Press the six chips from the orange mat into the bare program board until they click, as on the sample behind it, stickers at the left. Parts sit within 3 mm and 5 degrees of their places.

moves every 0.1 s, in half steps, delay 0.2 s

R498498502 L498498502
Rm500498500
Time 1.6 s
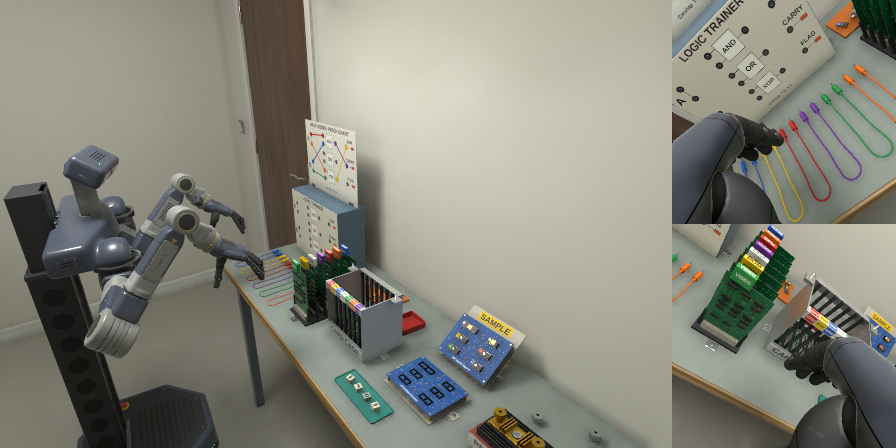C523 R426646509500600500590500544096t515488623i521606624m504606625r487607622l472604602e366646451 L395653602500600500410500456096t515512623i521394624m504394625r487393622l472396602e331652551

Ri498500500m500481499r500489501l500498501
Ri496500500m500456485r500458494l502476507
R496498500i495500500m502444462r502436467l506446496
Ri496500500m502457456r503447447l507438468 L496500500
Rm502480467r502475452l504460454
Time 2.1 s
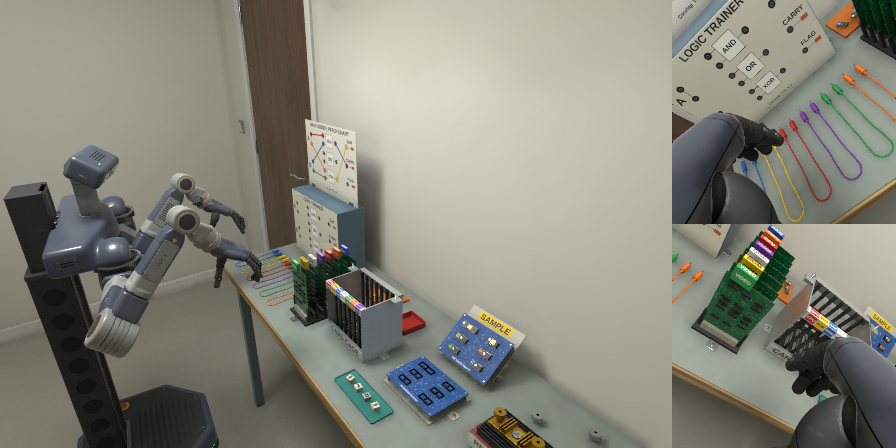C523 R426646509500600500590500544087t515488623i518605624m504575619r487580621l473591608e366645451 L395653602500600500410500456096t515512623i521394624m504394625r487393622l472396602e331652552

Rl502486464
Rm500498493
Rt500501500i500497501m500500495r500500497l501501493
Rt500509501i500486501
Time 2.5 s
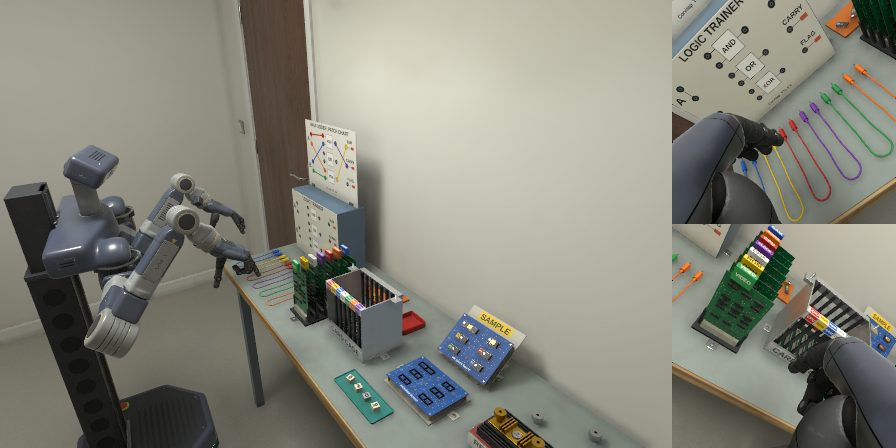C523 R426646509500600500590500544071t515488623i515605624m506543578r490540568l478538565e366645451 L395653602500600500410500456096t515512623i521394624m504394625r487393622l472396602e331653551

R498494502t500512501i500484499
Rt500514500i500486496
R496496502t500512494i500488485
Rt500513487i501488484
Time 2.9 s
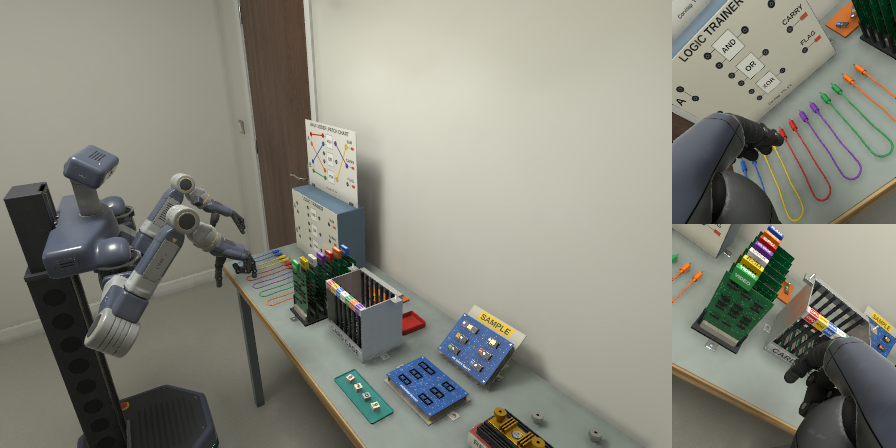C523 R426646509500600500590500544054t515497624i516590624m506544574r490540566l479539560e366645451 L395653602500600500410500456096t515512623i521394624m504394625r487393622l472396602e331653551

Rt501512484i501490488
Rt501511487i501490495
Rt501513493i501491499
Ri501495500
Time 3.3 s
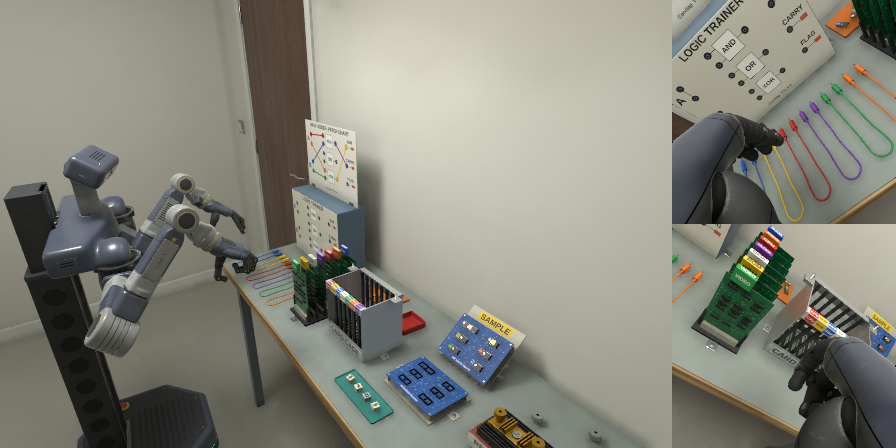C523 R426646509500600500590500544033t516512613i516577609m506544574r490540566l479539559e366645451 L395653602500600500410500456096t515512623i521394624m504394625r487393622l472396602e331653551

R496496502t500504499i500496500
hold
Rt500499500
Rt500502500
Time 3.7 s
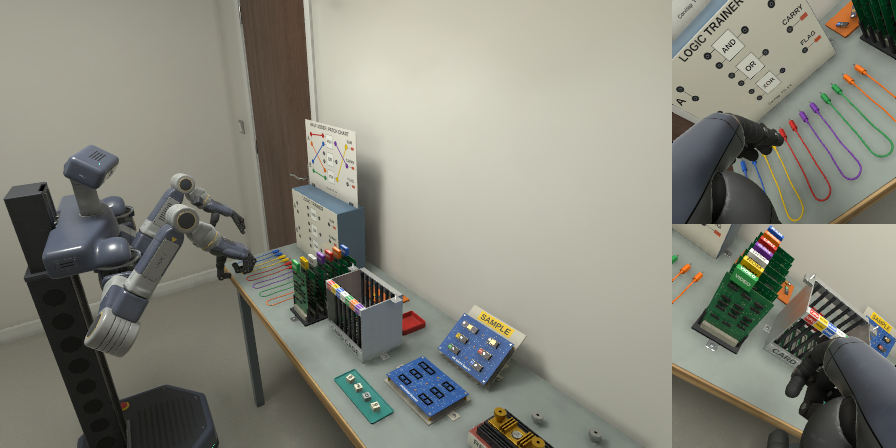C523 R425646509500600500590500544017t517524606i517569608m506543574r490540566l479539559e366645451 L395653602500600500410500456096t515512623i521394624m504394625r487393622l472396602e331653551

Rt501503500
Rt500502499i500497498 L498498502
R496494502t500501500i500498499 L498494502
R496488502i500501500e498490500 L498488502e500490500
R498480500t500501501i500502501e498482500 L496482502e498482500
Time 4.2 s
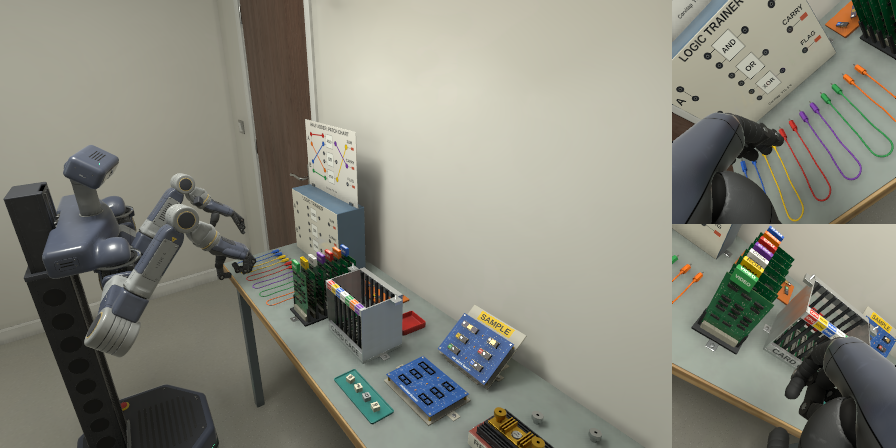C523 R425645509500600500590500544015t517525606i517567608m506543574r490540566l479539559e366645451 L395653602500600500410500456096t515512623i521394624m504394625r487393622l472396602e331652551

R498474500e500476500 L496474500e500476500
R496468502e500472500 L498470500e500472500
R496462502e502466500 L498462502e500466500
R498454502e502458500 L498454502e500458500
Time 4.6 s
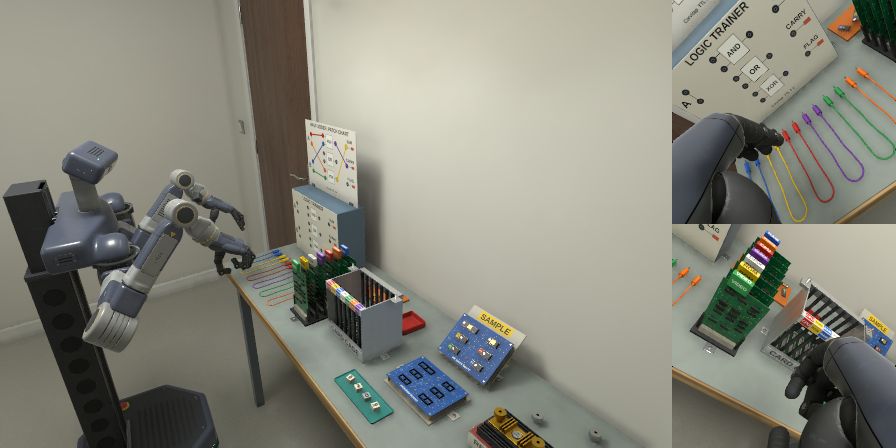C523 R425642509500600500590500544014t517526607i517568608m506543574r490540566l479539559e366641451 L395649602500600500410500456096t515512623i521394624m504394625r487393622l472396602e331649552

R498450502e500456500 L496452502e500454500
R496454500e502458500 L496454500e502458500
R496458500e502462500 L496458500e500462500
R498456502e500460500 L498458502e500460500
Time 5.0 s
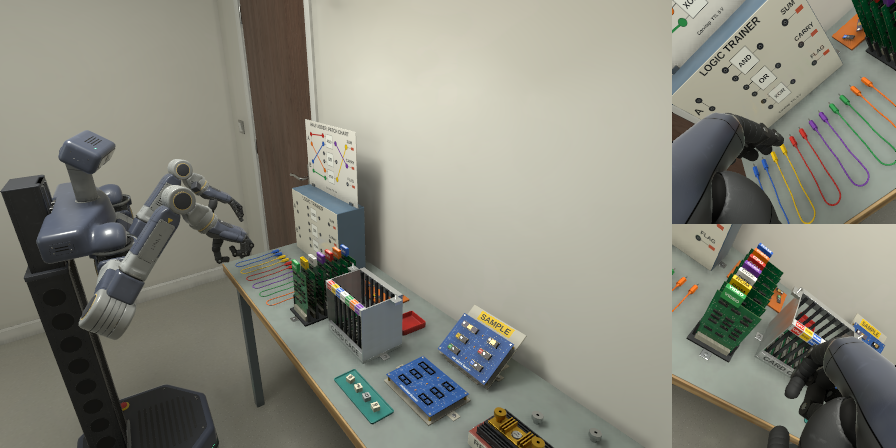C523 R425632509500600500590500544014t517527607i518568608m506543574r490540566l479539559e366631452 L395640602500600500410500456096t515512623i521394624m504394625r487393622l472396602e331639552

R498460502e500462500 L498462502e500464500
R496462502e500464500 L498462502e500464500
R496460502e500462500 L496460500e498460500
R498456500e500460500 L496458500e498460500
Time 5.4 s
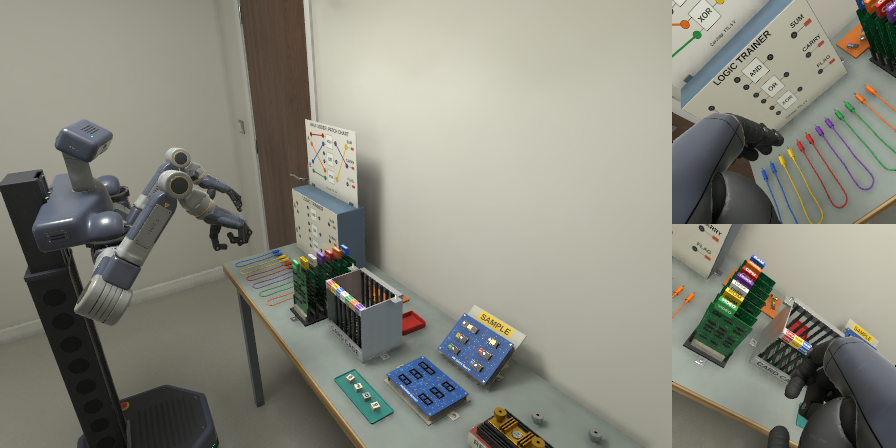C523 R425623509500600500590500544014t517527607i518568608m506543574r490540566l479539559e366622452 L395630602500600500410500456096t515512623i521394624m504394625r487393622l472396602e331630552

R498452500e500456500 L496454502e500456500
R496456502e500458500 L498456502e500458500
R496456502e500460500 L498456502e500458500
R498458500e500462500 L496460502e500460500
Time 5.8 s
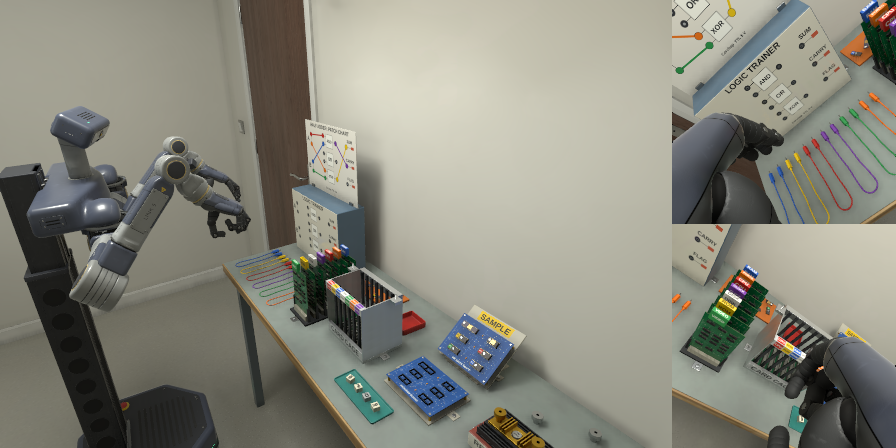C523 R425613509500600500590500544014t517527607i518568608m506543574r490540566l479539559e366613452 L395621602500600500410500456096t515512623i521394624m504394625r487393622l472396602e331621552

R498464500e500466500 L496464502e500466500
R496460502e500464500 L498462500e500464500
R496462502e500464500 L498462500e500464500
R496460502e500462500 L496460502e500462500
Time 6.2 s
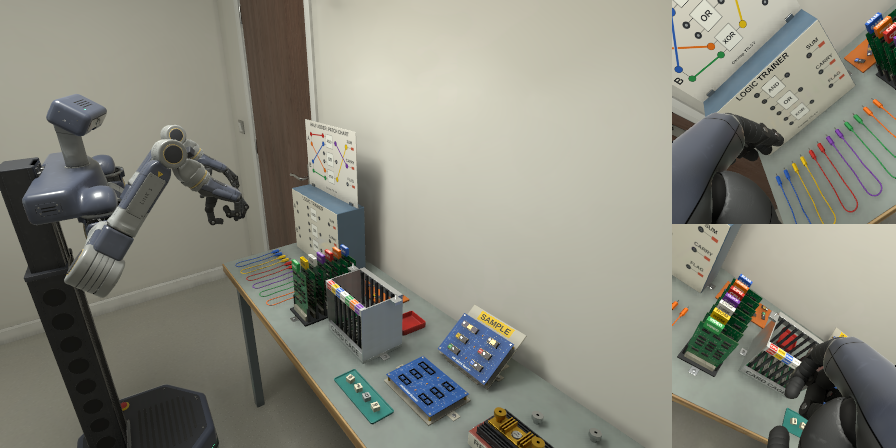C523 R425605509500600500590500544014t517527607i518568608m506543574r490540566l479539559e366604452 L395613602500600500410500456096t515512623i521394624m504394625r487393622l472396602e331612552

R496458502e500460500 L496458502e500460500
R496458502e500462500 L496460502e500462500
R496460500e500464500 L496462502e500464500
R498462500e500464500 L498462502e500462500
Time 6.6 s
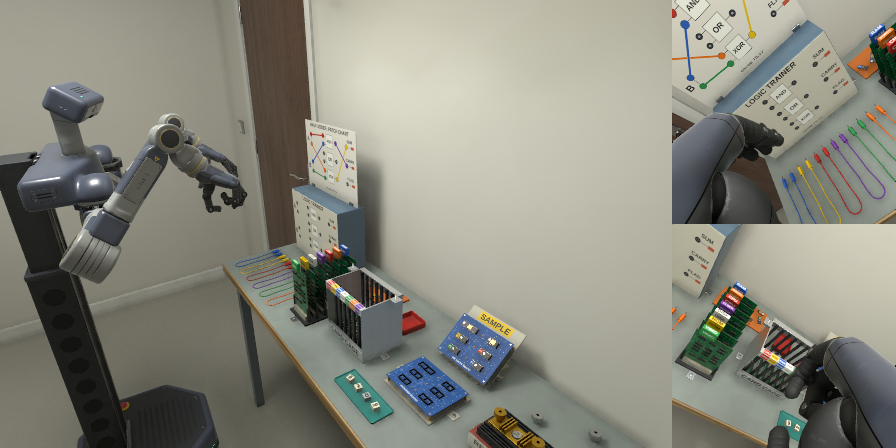C523 R425596509500600500590500544014t517527607i518568608m506543574r490540566l479539559e366595452 L395603602500600500410500456096t515512623i521394624m504394625r487393622l472396602e331603552

R498460502e500462500 L498458500e500460500
R496460502e500462500 L496460500e500462500
R496460502e500464500 L496462502e498464500
R496456502e500460500 L496458502e500460500
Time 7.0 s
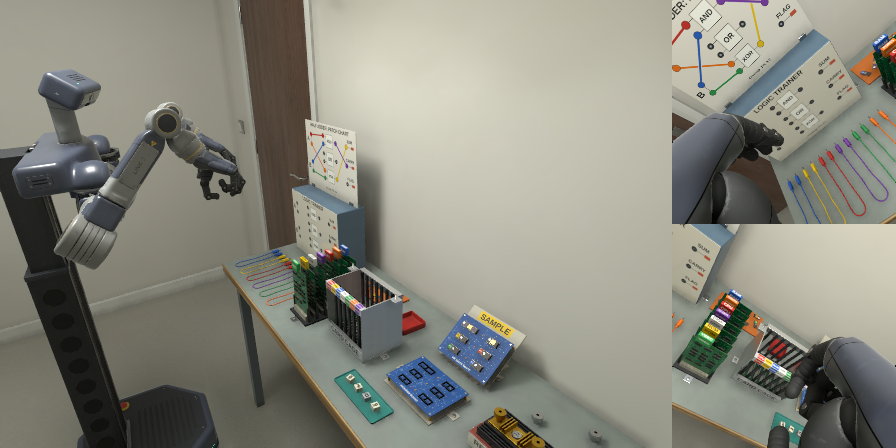C523 R425587509500600500590500544014t517527607i518568608m506543574r490540566l479539559e366587452 L395595602500600500410500456096t515512623i521394624m504394625r487393622l472396602e331594552

R496458502e500462500 L496460502e500462500
R496462502e500466500 L496464502e498464500
R498460502e500462500 L498460502e500462500
R498460500e500462500 L498460500e500462500
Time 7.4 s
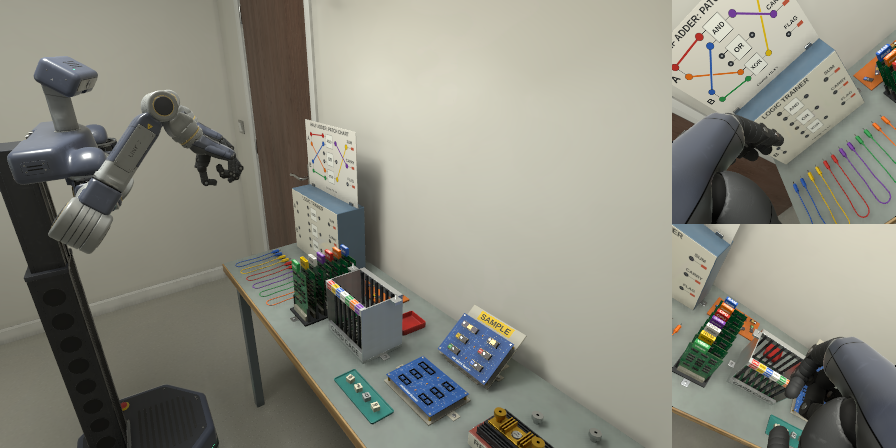C523 R425578509500600500590500544014t517527607i518568608m506543574r490540566l479539559e366578452 L395586602500600500410500456096t515512623i521394624m504394625r487393622l472396602e331586552

R496456500e500460500 L496458502e500460500
R496458502e500460500 L496458502e500460500
R496456502e500460500 L496456502e500458500
R496458502e500462500 L496458502e500460500
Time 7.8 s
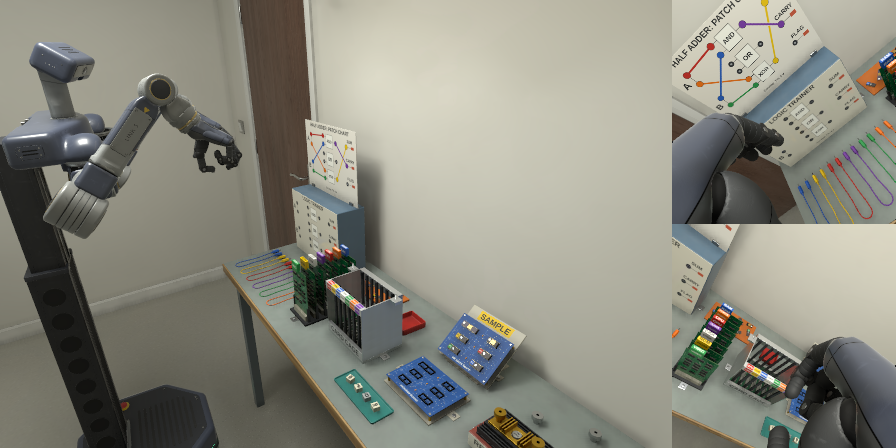C523 R425569509500600500590500544014t517527607i518568608m506543574r490540566l479539559e366569452 L395577602500600500410500456096t515512623i521394624m504394625r487393622l472396602e331577552

R496462502e500464500 L496462500e500464500
R496464502e500466500 L496464500e500466500
R496466500e500470500 L496468502e498468500
R496472502e498472498 L496474502e496472498
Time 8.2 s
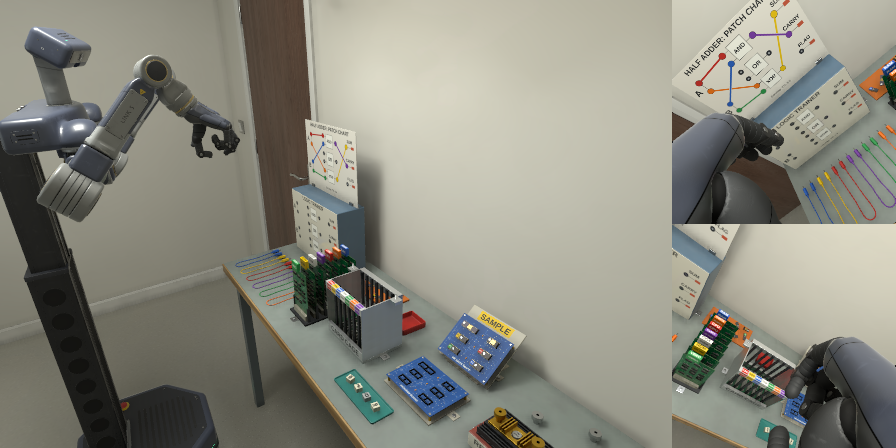C523 R425560509500600500590500544014t517527607i518568608m506543574r490540566l479539559e366560452 L395568602500600500410500456096t515512623i521394624m504394625r487393622l472396602e331568552

R496482502e496480498 L496482502e496480498
R496488502 L496488502
hold
R498496502 L498496502
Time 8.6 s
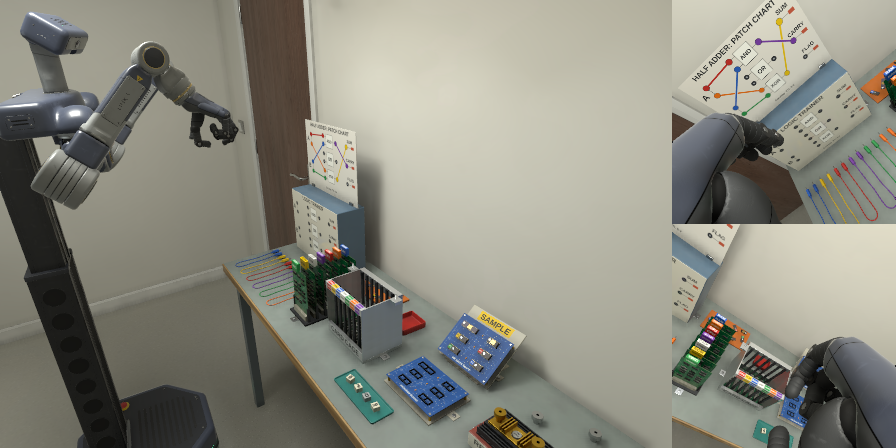C523 R425555509500600500590500544014t517527607i518568608m506543574r490540566l479539559e366554451 L395563602500600500410500456096t515512623i521394624m504394625r487393622l472396602e331562551

hold
hold
hold
hold
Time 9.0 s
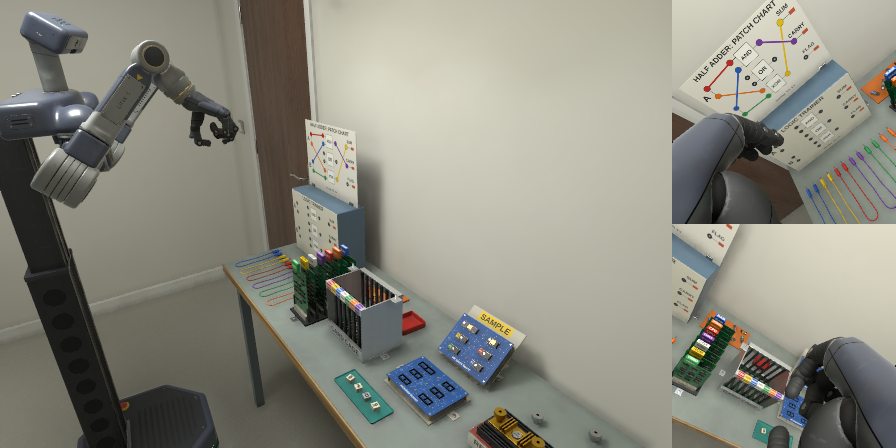C523 R426554509500600500590500544014t517527607i518568608m506543574r490540566l479539559e366554451 L395562602500600500410500456096t515512623i521394624m504394625r487393622l472396602e331561552

B504497500
B510493500
B517489500
B523484499
B529480499
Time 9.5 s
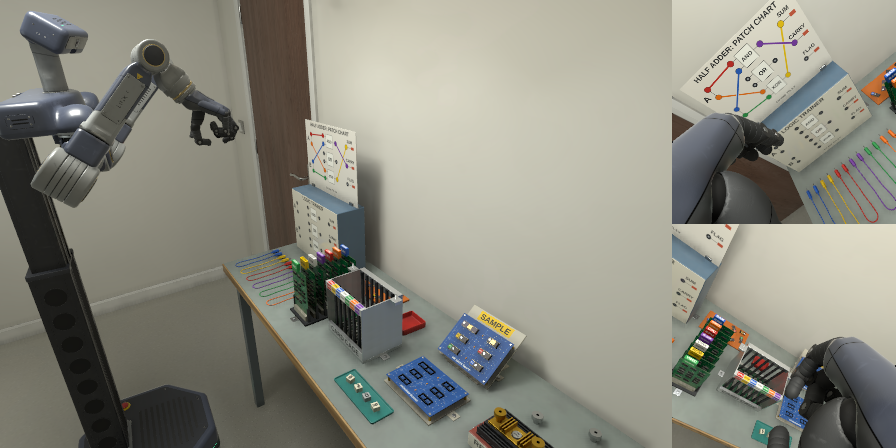C523 R426554509500600500590500544014t517527607i518568608m506543574r490540566l479539559e368554451 L396562602500600500410500456096t515512623i521394624m504394625r487393622l472396602e333561551

B535476500
B540473500
B544470499
B548467499
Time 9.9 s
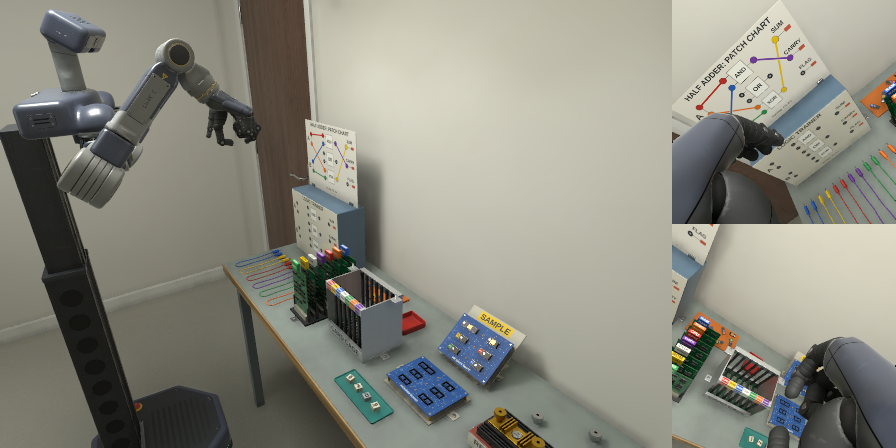C523 R442554506500600500590500544014t517527607i518568608m506543574r490540566l479539559e383554449 L412562599500600500410500456096t515512623i521394624m504394625r487393622l472396602e348561549

B551465499
B554463499
B555462499
B557461499
